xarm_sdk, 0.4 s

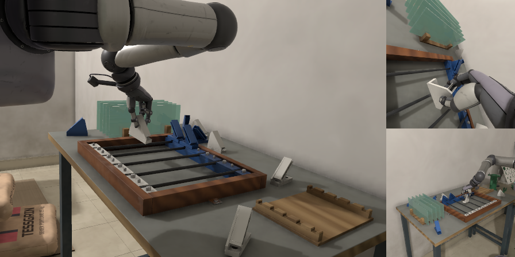R 451 43 914, 1 -14 -99, 99 11 0, 16, tips 14 25 104, 20 51 105, 5 55 105, -8 36 47. Base. Camera -236 -578 1113, 82 53 -22, 55 -83 7
arm.set_servo_cartesian([451.1, 42.6, 913.7, -179.7, 7.9, 96.2])
arm.set_gripper_position(164)
arm.move_thumb(13.6, 25.0, 103.8)
arm.move_index(19.5, 51.1, 104.9)
arm.move_middle(5.0, 55.2, 105.3)
arm.move_ring(-8.3, 36.0, 46.9)
base.move(0.0, 0.0, 0.0)

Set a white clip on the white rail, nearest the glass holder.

arm.set_servo_cartesian([402.0, 132.9, 909.2, -180.1, 8.0, 73.6])
arm.set_gripper_position(8)
arm.move_thumb(11.6, 35.0, 100.8)
arm.move_index(19.2, 49.1, 104.5)
arm.move_middle(4.9, 47.3, 102.2)
arm.move_ring(-8.2, 35.3, 47.6)
base.move(0.2, -0.1, 0.0)
